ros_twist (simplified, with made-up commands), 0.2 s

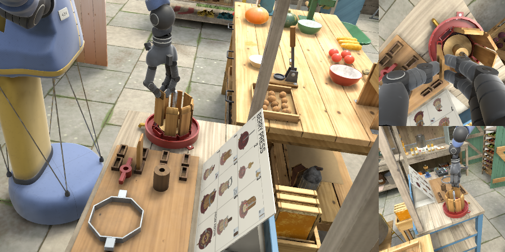R 626 -449 1064, 4 2 -100, 73 68 4, 3, tips 0 -14 176, 15 11 178, -15 12 178. Base. Camera 730 -1518 1689, 1 82 -58, 99 6 10

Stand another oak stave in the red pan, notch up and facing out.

twist: {linear: {x: 0.003, y: -0.002, z: -0.057}, angular: {x: 0.00, y: 0.00, z: 0.00}}
gripper: {position: 0.000}
thumb: {thumb_x: 0.000, thumb_y: 0.000, thumb_z: 0.000}
index: {index_x: 0.000, index_y: 0.000, index_z: 0.000}
middle: {middle_x: 0.000, middle_y: 0.000, middle_z: 0.000}
cmd_vel: {linear: {x: 0.000, y: 0.000}, angular: {z: 0.00}}
